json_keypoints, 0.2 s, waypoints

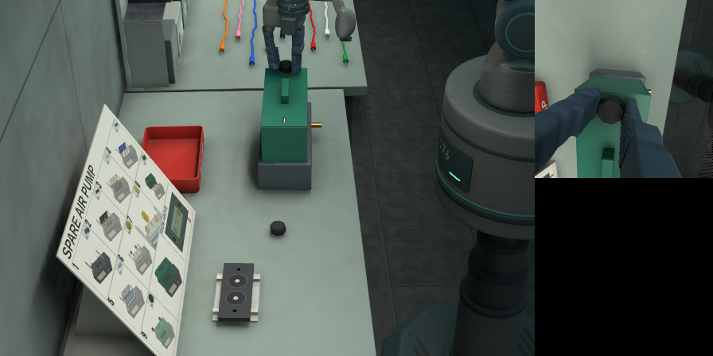R 434 -244 177, 0 1 -100, -86 52 0, 29. Camera 965 1348 1146, -22 -77 -60, -95 30 -2
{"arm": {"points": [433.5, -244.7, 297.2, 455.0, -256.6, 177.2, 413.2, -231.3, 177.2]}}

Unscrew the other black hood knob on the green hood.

{"arm": {"points": [432.6, -251.5, 297.8, 442.7, -251.6, 177.8, 421.8, -251.3, 177.9]}}
